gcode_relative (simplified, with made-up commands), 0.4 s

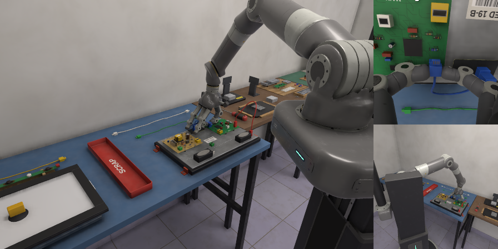R 215 -629 850, 4 3 -100, 83 56 5, 13, tips 0 -20 157, 30 111 168, 0 17 159, -30 110 168. Base. Camera 436 501 1447, -9 -88 -46, -100 9 3

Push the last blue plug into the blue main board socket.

G91 G1 X0.2 Y-0.3 Z15.5 A0.0 B0.0 C0.0 S0.0
M100 (index) 0.0 -9.3 6.2
M100 (ring) 0.0 -9.5 5.1
